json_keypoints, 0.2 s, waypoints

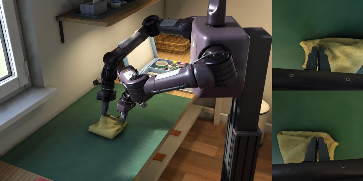R 552 -220 46, 16 27 -95, -49 -81 -31, 4. L 449 -153 44, 23 -11 -97, 51 86 2, 3. Base. Camera 320 1273 954, 4 -89 -46, -100 -3 -2
{"right": {"points": [533.4, -251.8, 159.7, 558.3, -209.8, 49.5, 546.5, -229.3, 42.0]}, "left": {"points": [421.6, -140.3, 160.2, 455.2, -143.4, 44.4, 443.4, -163.3, 43.8]}, "base": [0.0, 0.0, 0.000]}

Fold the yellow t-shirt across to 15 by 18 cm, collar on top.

{"right": {"points": [531.3, -253.5, 153.6, 555.3, -213.0, 42.8, 545.6, -229.3, 36.5]}, "left": {"points": [419.6, -142.0, 154.2, 452.4, -146.5, 38.4, 442.2, -163.7, 37.9]}, "base": [-0.2, -0.1, 0.000]}
